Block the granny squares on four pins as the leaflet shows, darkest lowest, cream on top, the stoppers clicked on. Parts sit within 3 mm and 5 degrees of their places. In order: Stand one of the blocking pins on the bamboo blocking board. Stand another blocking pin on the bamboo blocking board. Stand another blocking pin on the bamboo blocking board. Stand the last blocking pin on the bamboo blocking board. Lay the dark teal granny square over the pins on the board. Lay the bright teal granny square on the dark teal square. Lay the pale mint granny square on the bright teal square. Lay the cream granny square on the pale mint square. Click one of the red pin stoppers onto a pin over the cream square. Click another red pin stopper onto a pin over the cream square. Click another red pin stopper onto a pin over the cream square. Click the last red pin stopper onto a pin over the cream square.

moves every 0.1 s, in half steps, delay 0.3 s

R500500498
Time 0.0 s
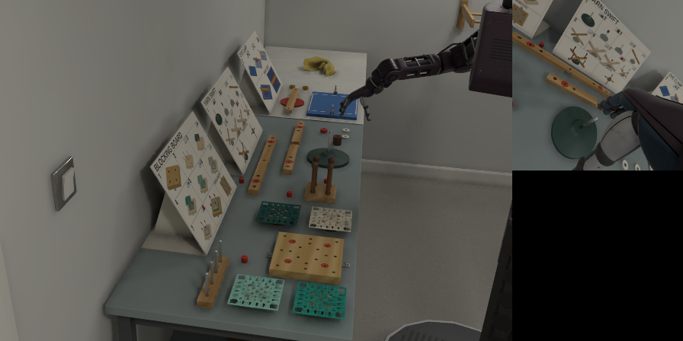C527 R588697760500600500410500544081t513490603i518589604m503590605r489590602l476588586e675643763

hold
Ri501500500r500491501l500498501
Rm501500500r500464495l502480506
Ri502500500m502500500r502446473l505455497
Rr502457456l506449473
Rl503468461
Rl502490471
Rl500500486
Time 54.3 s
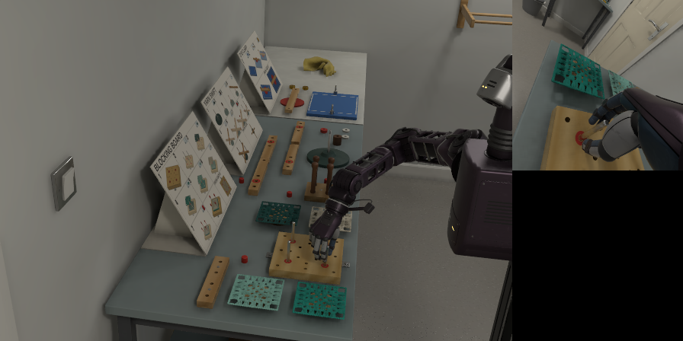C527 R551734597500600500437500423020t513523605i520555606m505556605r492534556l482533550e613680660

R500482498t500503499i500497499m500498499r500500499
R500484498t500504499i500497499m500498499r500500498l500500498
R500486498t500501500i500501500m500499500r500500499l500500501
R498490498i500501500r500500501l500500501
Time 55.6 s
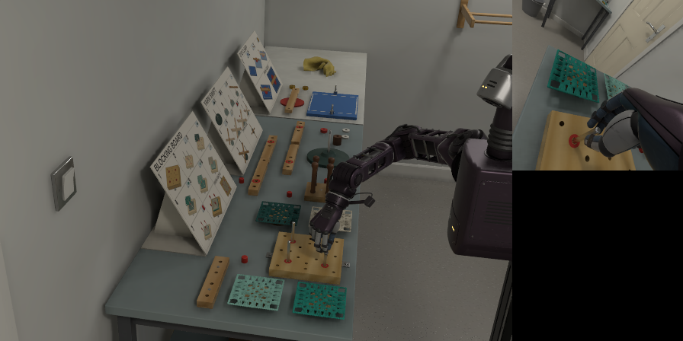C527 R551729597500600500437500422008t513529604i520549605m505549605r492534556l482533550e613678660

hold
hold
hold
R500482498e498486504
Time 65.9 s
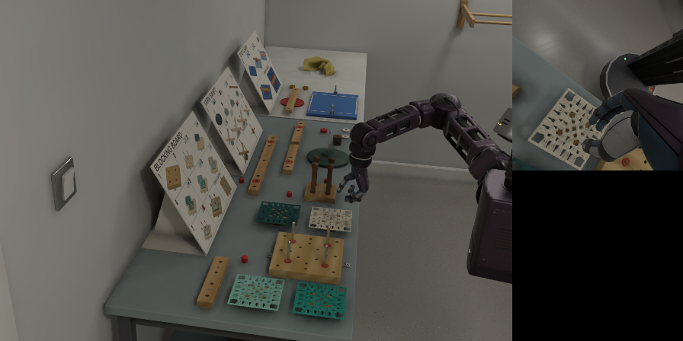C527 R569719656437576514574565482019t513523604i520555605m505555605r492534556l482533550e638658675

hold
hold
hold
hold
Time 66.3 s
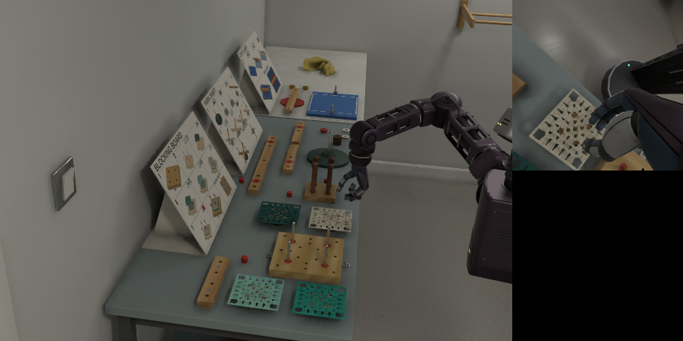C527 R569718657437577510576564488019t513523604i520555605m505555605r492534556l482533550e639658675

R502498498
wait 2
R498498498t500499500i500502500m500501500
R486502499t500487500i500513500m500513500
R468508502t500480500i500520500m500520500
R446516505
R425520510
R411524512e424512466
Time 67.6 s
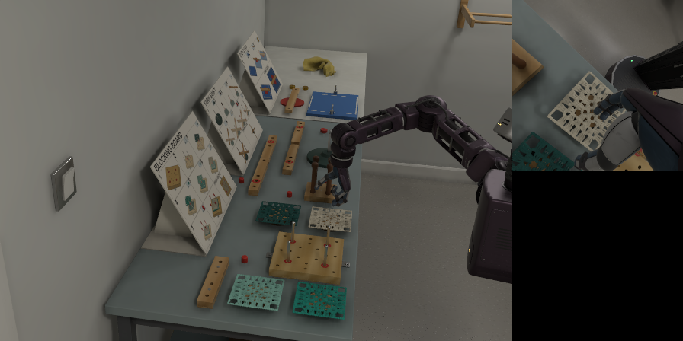C527 R554722660437577510576564487059t513504604i520575605m505575605r492534556l482533550e625660670

R460510504
R480504501
hold
hold
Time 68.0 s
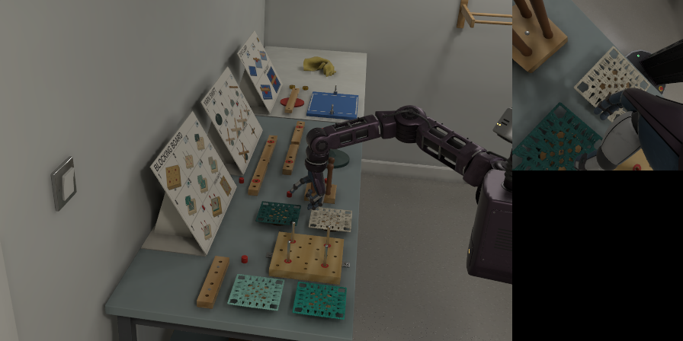C527 R537727662437577510576564488060t513503604i520575605m505575605r492534556l482533550e611665661

hold
hold
R496512500
R494526500
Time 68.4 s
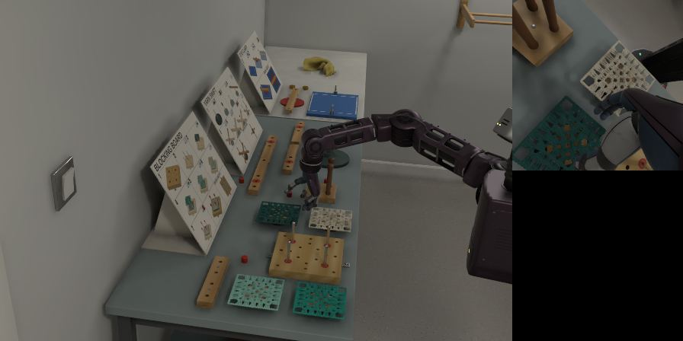C527 R534728663436577510576564488060t513503604i520575605m505575605r492534556l482533550e608666659

R494532500
R496526498
R494518498
R490512500
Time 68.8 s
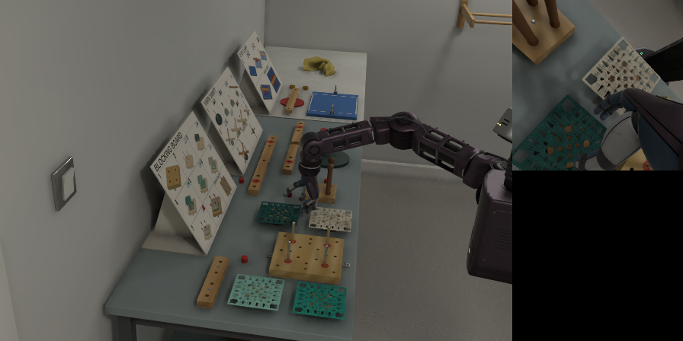C527 R534732663436577510576564488060t513503604i520575605m505575605r492534556l482533550e607668659

R488506499
R490502500
R494500498
R498502498
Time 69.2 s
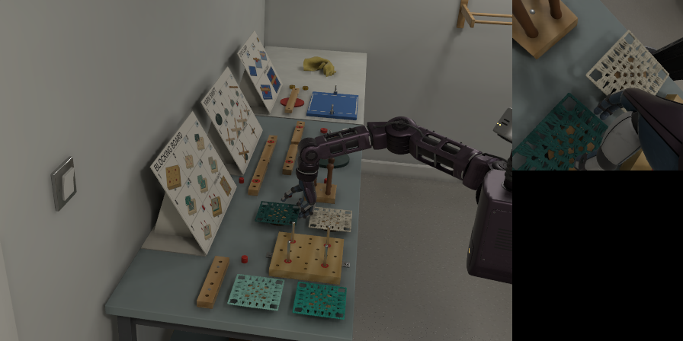C527 R532735663436577510576564488060t513503604i520575605m505575605r492534556l482533550e605671658

R500508498
R500512500
R494512500
R492508500
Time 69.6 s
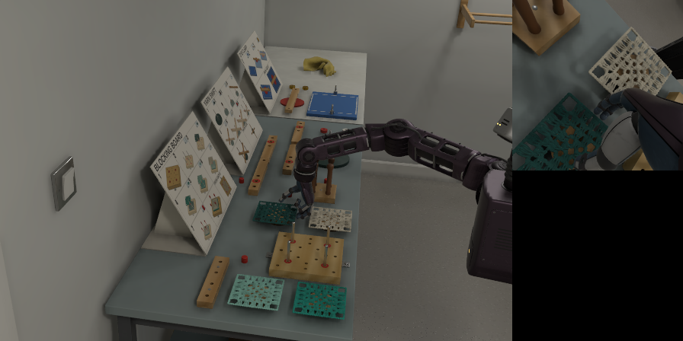C527 R531736663436577510576564488060t513503604i520575605m505575605r492534556l482533550e604673656

R494506498
hold
hold
hold
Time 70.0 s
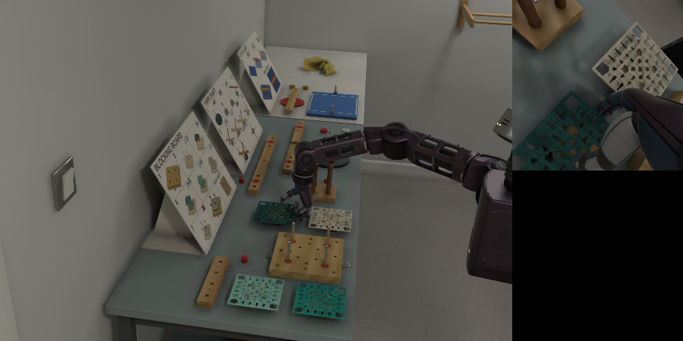C527 R529739664436577510576564488060t513503604i520575605m505575605r492534556l482533550e603675655

hold
R502502498t500507500i500493500m500494500
R502506498t500513500i500487500m500488500
R504508498502502504500t500513500i500487500m500488500
R506508496502502508500t500512500i500488500m500488500
R506508496503500512500t500510500i500488500m500488500e519490519
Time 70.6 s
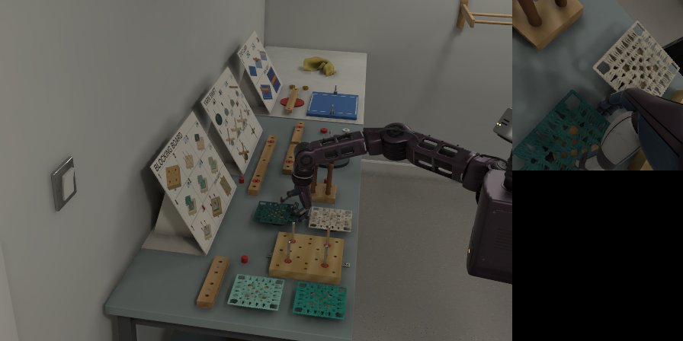C527 R529739664436576510576564488053t513506604i520572605m505572605r492534556l482533550e602675655

R506508498503500514500t500509500i500495500m500492500e519488519
R506506498503500516500t500503500i500495500m500495500
R508502498503500518500t500503500i500497500m500497500
R506494496503500526500t500502499i500498499m500498499
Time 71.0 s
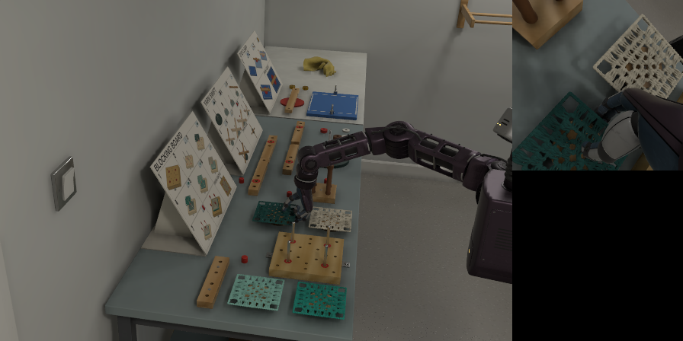C527 R530741664432572511571569489023t513521604i520556605m505557605r492534556l482533550e605675657

R506484496504500534500t501511497i499495499m500494498r500500498l500500498
R506480496506500538500t500507498i499497499m500495498
R504480496506498538500t500504499r500500498l500500498e546502534
R502484496506498536500t500501500i500499500m500496499r500501498
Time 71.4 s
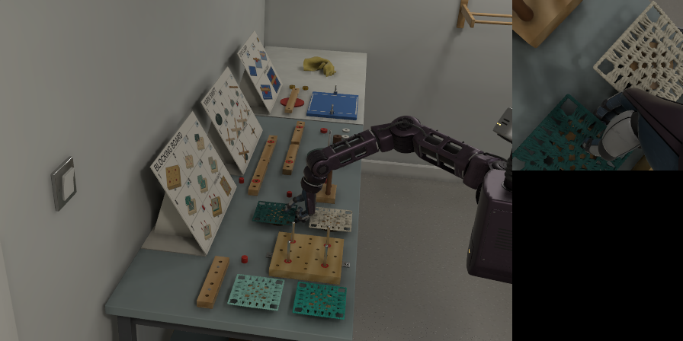C527 R531741664421560513560580490015t513525604i520552605m505554605r492534556l482533550e610672663

R504488498504500534500t500502500i500499500l500500499
R504492498503500522500t500495502i501503501m500503501r500500502l500500502
Rr500500502l500500501
Rl500500501
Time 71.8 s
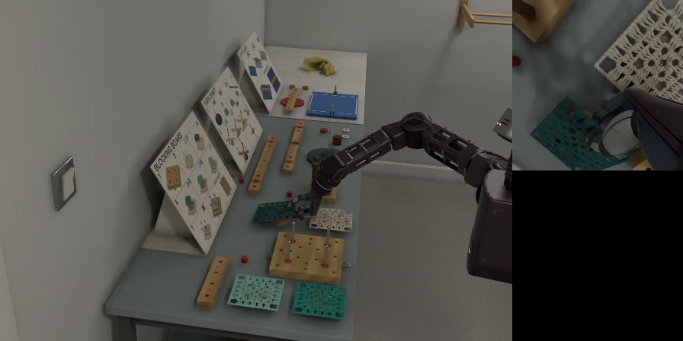C527 R531737663409540515539592494005t513531603i519550604m505549604r492534553l482533548e619672669

Rm500501501r500500501l501500501
hold
hold
hold
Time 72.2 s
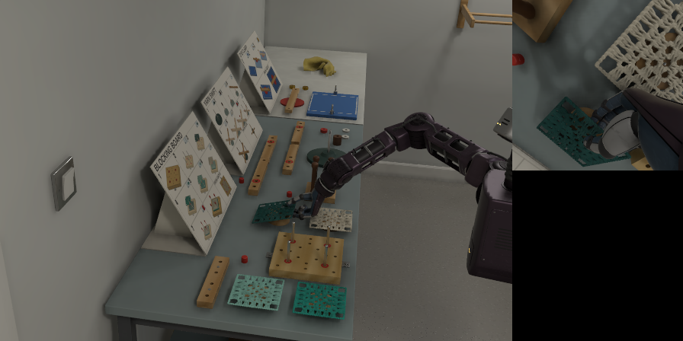C527 R531736663406531515530595495013t513527604i520552605m506552605r492534554l482533549e622673671

R500496496t500505500i500496500m500495500
R500494496
Rt500505500i500495500m500494500
R502496498t500505500i500495500m500494500
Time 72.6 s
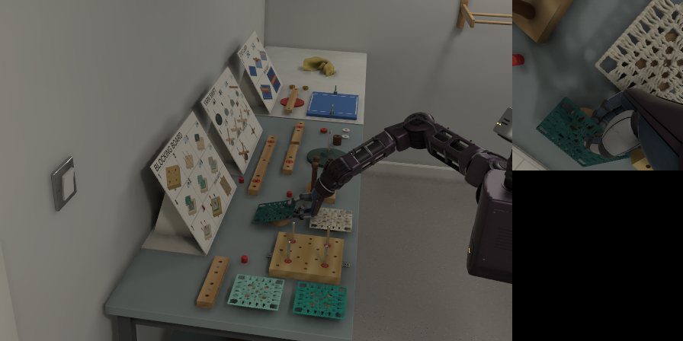C527 R531736664406531515530595495013t513526605i520552605m506552605r492534555l483533550e622673671

Rt499505500i500495500m500494500
Rt500501499i499497500m500498499
R500498498t500507498i499498499m499497498
R500488498t501512496i499497498m499495497r500500498l500500498
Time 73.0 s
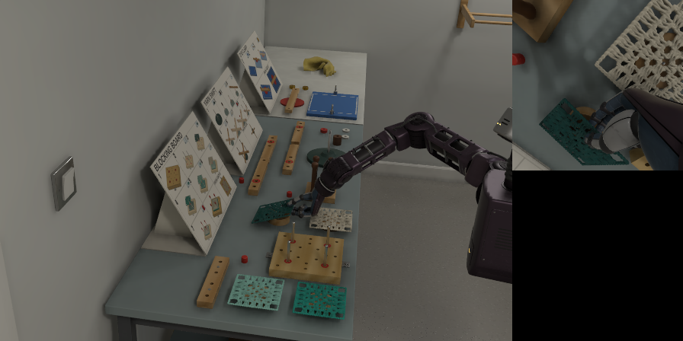C527 R531735663406531515530595495003t513531605i521547606m506546606r492534555l483533550e622672671

R500472498t501515495i499496498m499494497
R502448496502500502500t501513495i499495498r500500497
R502426494502500506500t501513495i498493498m499493497l501500498
R499414480504498510500r500500498
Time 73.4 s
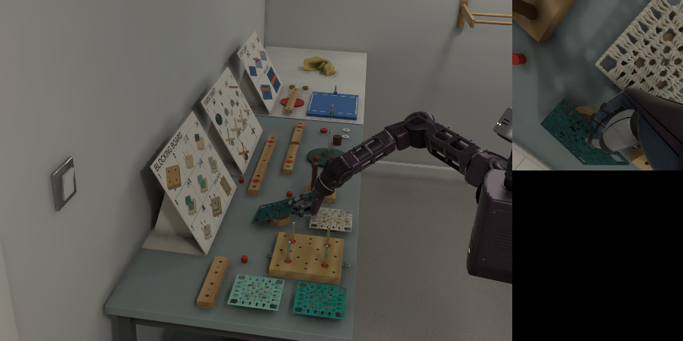C527 R531734663406531515530595495001t513532605i520546605m505545606r492534554l482533549e622672671

R494412456505498512500m500493496r500500498l500500498
R491428428505498514500
R495456404505498514500r500500498l500500498e477476481
R505480392505498514500e471482479
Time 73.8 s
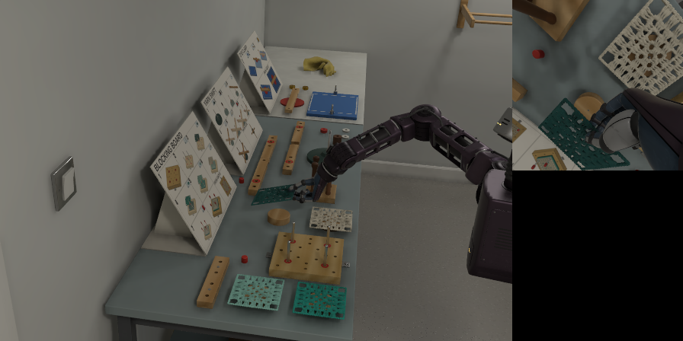C527 R531719661405526515526597497001t513532605i520546606m505545606r492534552l483533547e625667672

R519492391505498512500m499493497r500500498l500501498e469492478
R533496391503498512500
R545500394503498512500
R557506403503500512500r500501499l500501499
